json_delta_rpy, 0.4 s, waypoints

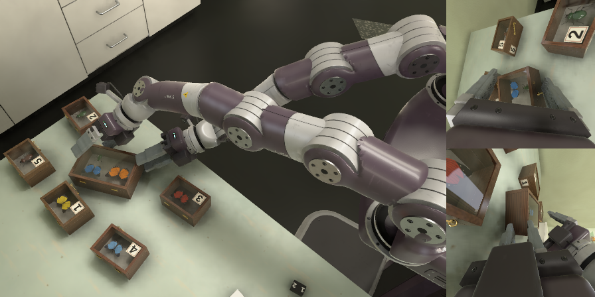R 619 261 45, 62 70 -36, 24 27 93, 30. L 742 307 65, 48 57 -67, -3 -75 -66, 94. Camera 203 569 839, 29 -47 -83, -84 -54 2

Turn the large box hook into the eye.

{"right": {"position": {"x": -0.6, "y": -1.1, "z": -8.3}, "rotation": {"roll": -0.9, "pitch": 0.9, "yaw": 0.0}, "grip": 0.29}, "left": {"position": {"x": 1.6, "y": 0.6, "z": -1.5}, "rotation": {"roll": 0.0, "pitch": 0.1, "yaw": 0.0}}}
